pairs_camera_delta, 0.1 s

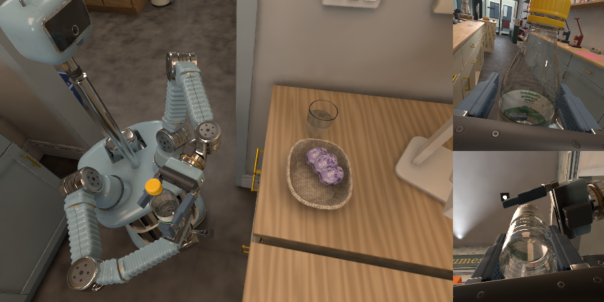R -141 161 629, -3 -55 -83, 33 -79 51, 58. L -151 135 561, -46 76 -45, -89 -37 27, 82. Camera 1542, -3 -55 -83

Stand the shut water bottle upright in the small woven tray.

R: position x=+0 y=+0 z=+0 grip=-5 | L: position x=+0 y=+3 z=+3 rotation rx=-1.3 ry=-0.5 rz=+0.5 grip=-23
